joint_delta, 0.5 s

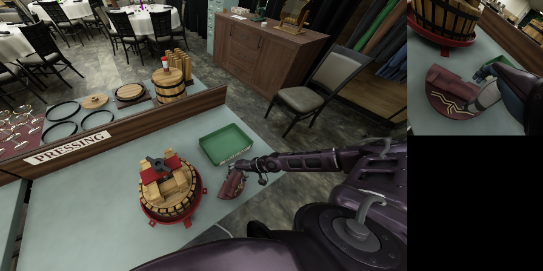R joints 60 75 -113 109 91 -8 -19, 331 -237 815, -14 16 -98, 76 66 0, 56, tips 12 5 105, 20 74 105, 5 73 105, -8 34 55, -17 33 50. Torso joints 734. Base. Head -14 52. Camera 124 -22 1449, 60 -15 -78, -25 -97 0

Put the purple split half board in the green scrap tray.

R500498500499490500510501t500500500i500500500m500500500r500500499l500500500 B500500500
